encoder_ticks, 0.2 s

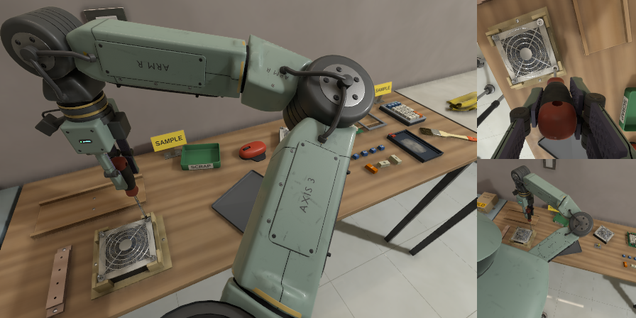R joints 52 114 -67 116 -59 98 -4, 595 90 205, 0 0 -100, 97 -26 0, 31. Torso joints 605. Base. Head -20 44. Camera 233 -28 538, 68 -25 -69, -34 -94 0
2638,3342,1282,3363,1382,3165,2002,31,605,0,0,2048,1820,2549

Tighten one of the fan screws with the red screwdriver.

2644,3345,1278,3365,1382,3159,2331,22,605,0,0,2048,1821,2549
